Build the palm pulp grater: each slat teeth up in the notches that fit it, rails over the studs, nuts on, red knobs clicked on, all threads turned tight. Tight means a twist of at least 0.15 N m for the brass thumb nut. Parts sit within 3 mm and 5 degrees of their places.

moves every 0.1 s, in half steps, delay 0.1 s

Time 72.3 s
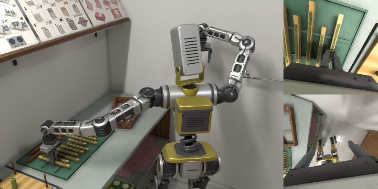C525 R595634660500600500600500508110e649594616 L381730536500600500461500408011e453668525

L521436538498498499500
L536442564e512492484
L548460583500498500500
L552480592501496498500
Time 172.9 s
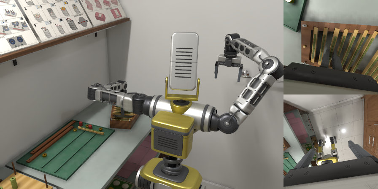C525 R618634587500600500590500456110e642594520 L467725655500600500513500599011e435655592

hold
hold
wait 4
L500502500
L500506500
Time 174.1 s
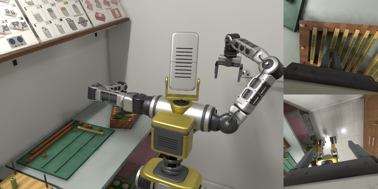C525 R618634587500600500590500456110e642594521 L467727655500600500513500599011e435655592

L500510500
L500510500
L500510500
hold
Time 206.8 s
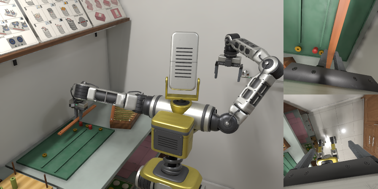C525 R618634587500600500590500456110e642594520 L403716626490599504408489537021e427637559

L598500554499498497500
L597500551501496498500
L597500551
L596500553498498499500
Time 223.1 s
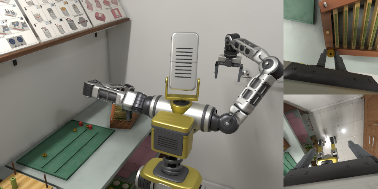C525 R618634587500600500590500456110e642594520 L480723632500600500562500579024e431645584

L499500502502608501500e500506500
L499500502500608500500
L499500502500608500500
L499500502502606501500
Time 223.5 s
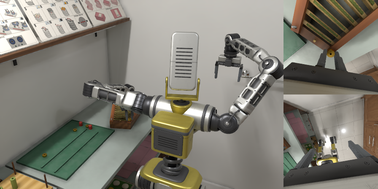C525 R618634587500600500590500456110e642594520 L480723632500600500598500519024e431646584

L499500502500600500510
L499500502500562500500
L501502498500522500500
hold
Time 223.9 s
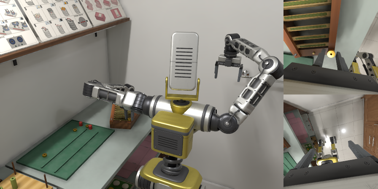C525 R618634587500600500590500456110e642594520 L480723632500600500589500454034e431646584

L500500500500492500500
L500500500500456500500
L500500500501416498500
L500500500501398498500
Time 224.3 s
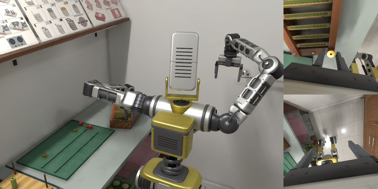C525 R618634587500600500590500456110e642594520 L480723632500600500594500466034e431646584

L500500500500396500500
L500500500500396500500
L500500500500396500500
L500500500500396500500
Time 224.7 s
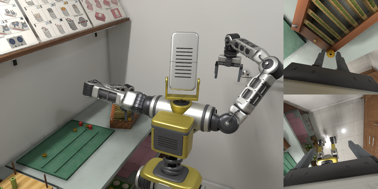C525 R618634587500600500590500456110e642594520 L480723632500600500591500542034e431645583

L500500500500396500500
L500500500500396500500e498508499
L500500500500394500500
L500500500500394500500
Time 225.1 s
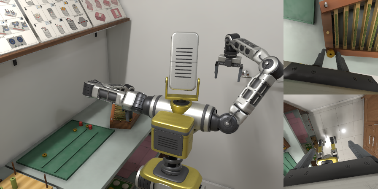C525 R618634587500600500590500456110e642594520 L480723632500600500534500594034e431646583

L501500498498396499500
L500500500500396500500
L500500500500396500500
L500500500500396500500
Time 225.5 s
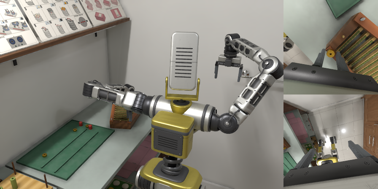C525 R618634587500600500590500456110e642594520 L480723632500600500448500586034e431646583

L500500500500396500500
L500500500500396500500
L500500500501396498500
L500500500501396498500
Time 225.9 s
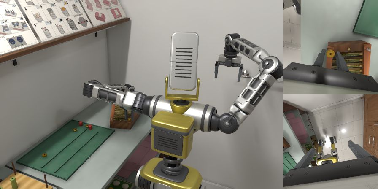C525 R618634587500600500590500456110e642594520 L480723632500600500403500523034e431646583

L500500500500394500500
L500500500500394500500
L500500500500396500500
L500500500500396500500
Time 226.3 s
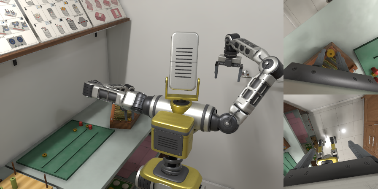C525 R618634587500600500590500456110e642594520 L480723632500600500415500447034e431646584

L500500500500396500500
L500500500501396498500e498506496
L500500500501396498500
L500500500500396500500
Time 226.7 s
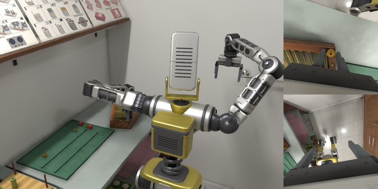C525 R618634587500600500590500456110e642594520 L480723632500600500478500402034e431646583

L500500500500402500465
L500500500500440500500
L500500500500478500500
hold
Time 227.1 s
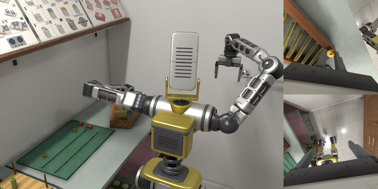C525 R618634587500600500590500456110e642594520 L480723632500600500533500405023e431646583

hold
hold
L500500500500546500500
L500500500500590500500
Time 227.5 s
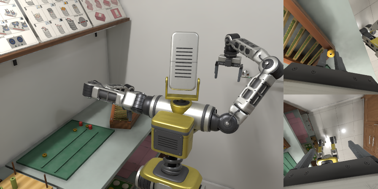C525 R618634587500600500590500456110e642594520 L480723632500600500531500405023e431646583

L500500500500604500500
L500500500500604500500
L500500500500604500500
L500500500500604500500
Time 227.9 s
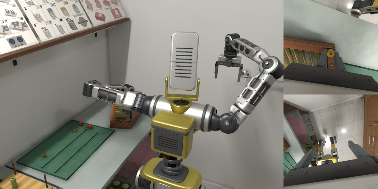C525 R618634587500600500590500456110e642594520 L480723632500600500446500416023e431646583

L500500500500604500500
L500500500500604500500
L500500500500604500500
L500500500500604500500
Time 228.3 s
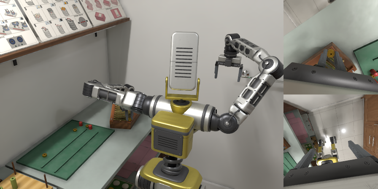C525 R618634587500600500590500456110e642594520 L480723632501600500402501479023e431646583

L500500500502606501500
L500500500502606501500
L500500500500604500500
L500500500499604502500e497506498
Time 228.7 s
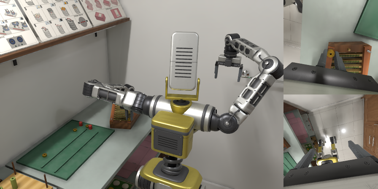C525 R618634587500600500590500456110e642594520 L480723632501600500417501555023e431645583

L500500500502604501500
L500500500500604500500
L498500499500606500500
L498500499502606501500
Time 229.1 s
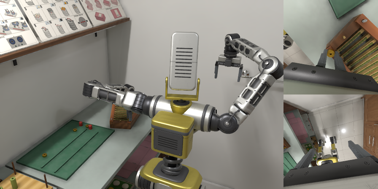C525 R618634587500600500590500456110e642594520 L480723632501600500471500596023e431646583

L500500500502604501500
L499500502502604501500
L499500502502604501500
L499500502502604501500
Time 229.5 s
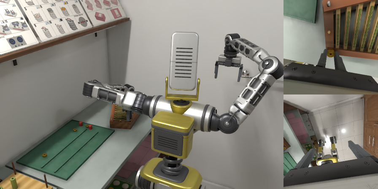C525 R618634587500600500590500456110e642594520 L480723632500600500556500583023e431646584

L499500502500604500500
L499500502500606500500
L499500502502606501500
L499500502502604501500
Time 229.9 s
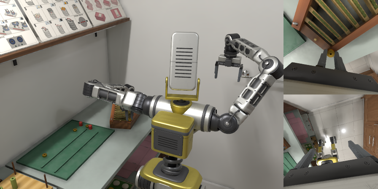C525 R618634587500600500590500456110e642594520 L480723632500600500598500517023e431645584

L499500502500604500500e498508499
L499500502500598500512
L499500502502560501500
L501502498500520500500
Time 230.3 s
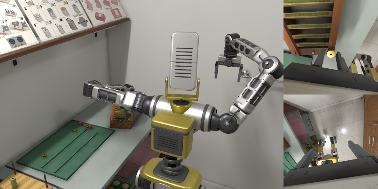C525 R618634587500600500590500456110e642594520 L480723632500600500589500454035e431646584

L501500498
L500500500500494500500
L500500500500456500500
L500500500500416500500
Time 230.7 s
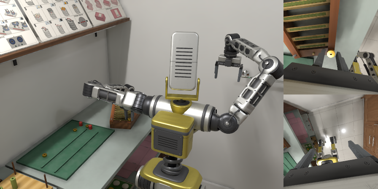C525 R618634587500600500590500456110e642594520 L480723632500600500591500459035e431646583

L500500500500398500500
L500500500500396500500
L500500500500396500500
L500500500500396500500
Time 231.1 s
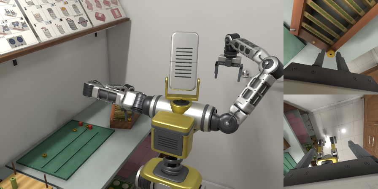C525 R618634587500600500590500456110e642594520 L480723632500600500591500542035e431646584

L500500500500396500500
L500500500500396500500
L500500500500394500500
L500500500500394500500
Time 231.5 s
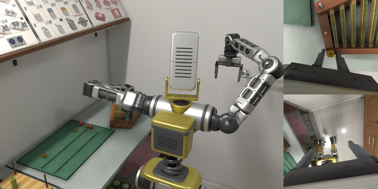C525 R618634587500600500590500456110e642594520 L480723632500600500543500590035e431646584

L500500500500396500500
L500500500500396500500
L500500500500396500500
L500500500500396500500
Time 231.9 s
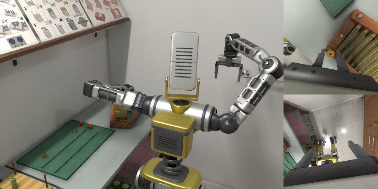C525 R618634587500600500590500456110e642594520 L480723632500600500457500590035e431646584

L500500500500396500500
L500500500500396500500e496504495
L500500500500396500500
L500500500500396500500
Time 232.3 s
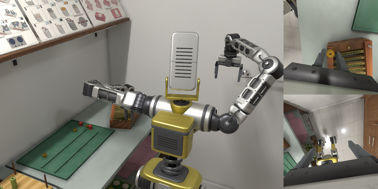C525 R618634587500600500590500456110e642594520 L480723632500600500409500542035e431646584

L500500500500394500500
L500500500500394500500
L500500500500396500500
L500500500500396500500
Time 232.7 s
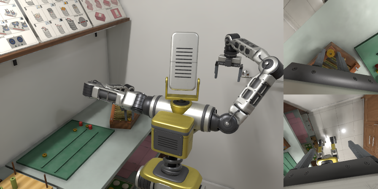C525 R618634587500600500590500456110e642594520 L480723632500600500410500456035e431646584

L500500500501396498500
L500500500501396498500
L501500498500396500500
L500500500500396500500
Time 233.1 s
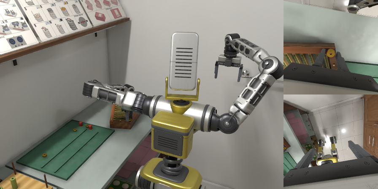C525 R618634587500600500590500456110e642594520 L480723632500600500459500409035e431646583

L500500500500396500500
L500500500500402500500
L500500500500438500500
hold
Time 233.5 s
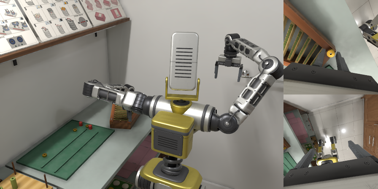C525 R618634587500600500590500456110e642594520 L480723632500600500533500406035e431645584

hold
L500500500500500500465
hold
hold
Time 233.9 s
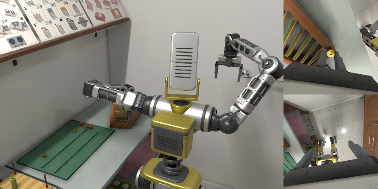C525 R618634587500600500590500456110e642594520 L480723632500600500535500406024e431645584

hold
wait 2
L500500500500544500500e498508499
L500500500500588500500
L500500500500604500500
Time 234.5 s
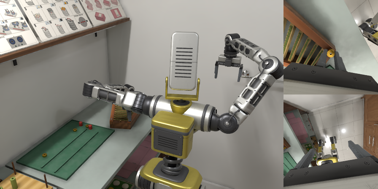C525 R618634587500600500590500456110e642594520 L480723632500600500503500400023e431646583

L500500500500606500500
L500500500500604500500
L500500500500604500500
L500500500500604500500
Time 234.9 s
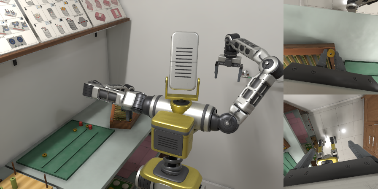C525 R618634587500600500590500456110e642594520 L480723632500600500438500421023e431646583

L500500500500604500500
L500500500500606500500
L500500500500606500500
L500500500500604500500
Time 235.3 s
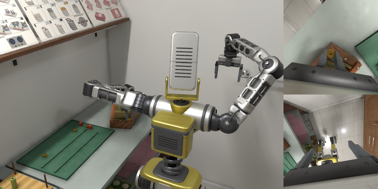C525 R618634587500600500590500456110e642594520 L480723632500600500400500499023e431646584

L500500500500604500500
L498500499500604500500
L498500499500604500500
L498500499502604501500
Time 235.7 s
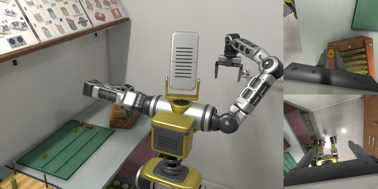C525 R618634587500600500590500456110e642594520 L480723632500600500429500570023e431646584

L498500499502606501500
L498500499500606500500e500508500
L498500499500604500500
L500500500502604501500
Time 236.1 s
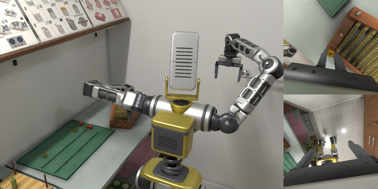C525 R618634587500600500590500456110e642594520 L480723632501600500501500600023e431646583

L500500500502604501500
L499500502502604501500
L499500502500604500500
L499500502500606500500
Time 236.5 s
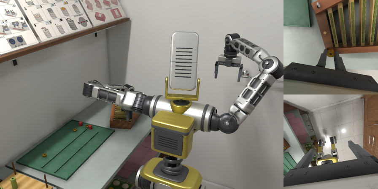C525 R618634587500600500590500456110e642594520 L480723632500600500564500577023e431646583

L499500502502606501500
L499500502502604501500
L499500502502604501500
L499500502500604500500
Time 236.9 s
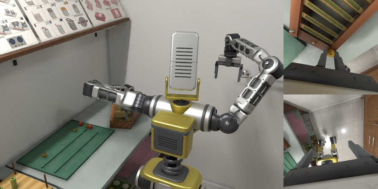C525 R618634587500600500590500456110e642594520 L480723632500600500600500498023e431646584

L501500503500598500512
L501500503502562501500
hold
hold
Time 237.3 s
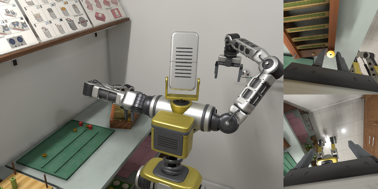C525 R618634587500600500590500456110e642594520 L480723632500600500588500453035e431646584

L501500498498492499500
L501500498498456499500
L500500500500416500500
L500500500500398500500
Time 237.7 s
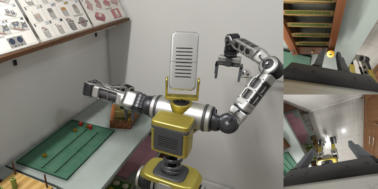C525 R618634587500600500590500456110e642594520 L480723632500600500599500484035e431646584

L500500500500396500500
L500500500500396500500e500506500
L500500500500396500500
L500500500500396500500
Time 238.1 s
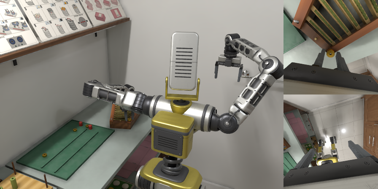C525 R618634587500600500590500456110e642594520 L480723632500600500586500550035e431646584

L498500499500396500500
L500500500500396500500
L500500500500396500500
L500500500500394500500
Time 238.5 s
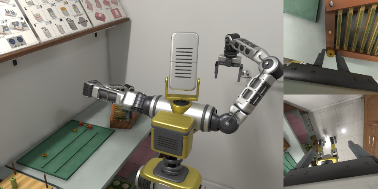C525 R618634587500600500590500456110e642594520 L480723632500600500525500597035e431646584

L500500500500394500500
L500500500500396500500
L500500500500396500500
L500500500500396500500
